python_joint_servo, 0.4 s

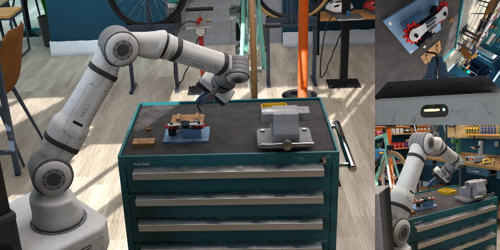R joints 21 30 86 46 88 -61, 602 -37 121, -1 77 -64, -48 56 68, 3. Torso joints 454. Base. Camera -640 -1465 856, 58 71 -40, 75 -66 -6
arm.servo_j([0.365, 0.524, 1.499, 0.796, 1.544, -1.067])
arm.gripper.move(0.003)
torso.move(0.454)
base.move(0.000, 0.000, 0.000)

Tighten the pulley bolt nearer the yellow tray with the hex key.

arm.servo_j([0.426, 0.605, 1.459, 0.855, 1.704, -0.733])
arm.gripper.move(0.000)
